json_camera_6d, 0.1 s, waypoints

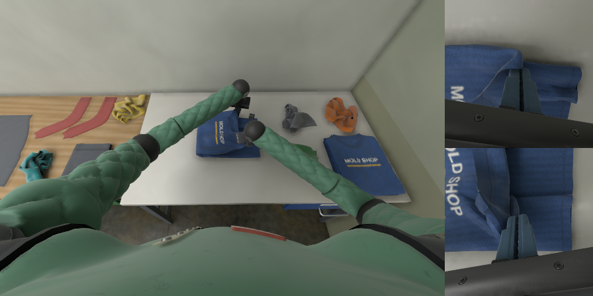R 116 -41 921, -7 12 99, 99 -15 8, 2. L 92 -216 1032, 4 28 96, 98 15 -9, 2. Base. Head 0 58. Camera 1674, 0 -52 -85
{"right": {"position": [0.116, -0.041, 0.921], "rotation": [-0.154, -0.982, 0.107, 0.986, -0.146, 0.085], "gripper": 0.002}, "left": {"position": [0.092, -0.216, 1.032], "rotation": [0.169, -0.948, 0.271, 0.985, 0.151, -0.087], "gripper": 0.002}, "base": [0.000, 0.000, 0.000], "head": [0.001, 1.013]}

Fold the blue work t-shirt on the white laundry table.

{"right": {"position": [0.143, -0.028, 0.929], "rotation": [-0.041, -0.991, 0.127, 0.969, -0.008, 0.246], "gripper": 0.000}, "left": {"position": [0.118, -0.202, 1.037], "rotation": [0.189, -0.933, 0.307, 0.969, 0.227, 0.094], "gripper": 0.000}, "base": [0.000, 0.000, 0.000], "head": [0.016, 1.009]}
